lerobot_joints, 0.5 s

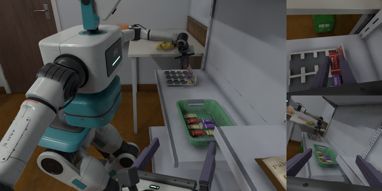R joints -18 65 28 94 -29 81 -95, 399 -338 250, 30 95 -7, 92 -27 27, 128. L joints 54 81 -58 92 -130 84 114, 448 653 83, 15 54 -83, 96 11 25, 27. Torso joints 205. Base. Camera 364 -694 589, -14 86 -50, 99 16 -1
{"right_j1.pos": -17.8, "right_j2.pos": 65.0, "right_j3.pos": 28.0, "right_j4.pos": 94.3, "right_j5.pos": -29.0, "right_j6.pos": 80.8, "right_j7.pos": -95.5, "right_grip.pos": 100, "left_j1.pos": 53.9, "left_j2.pos": 80.6, "left_j3.pos": -58.0, "left_j4.pos": 91.7, "left_j5.pos": -129.7, "left_j6.pos": 83.6, "left_j7.pos": 113.5, "left_grip.pos": 21, "t1.pos": 205.3, "forward.pos": 0.0, "left.pos": 0.0, "turn_left.pos": 0.0}

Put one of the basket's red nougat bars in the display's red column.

{"right_j1.pos": -17.8, "right_j2.pos": 65.0, "right_j3.pos": 27.9, "right_j4.pos": 94.3, "right_j5.pos": -29.0, "right_j6.pos": 80.8, "right_j7.pos": -95.5, "right_grip.pos": 100, "left_j1.pos": 52.2, "left_j2.pos": 79.1, "left_j3.pos": -58.8, "left_j4.pos": 86.5, "left_j5.pos": -131.2, "left_j6.pos": 80.3, "left_j7.pos": 114.3, "left_grip.pos": 17, "t1.pos": 205.3, "forward.pos": 0.0, "left.pos": 0.0, "turn_left.pos": 0.0}
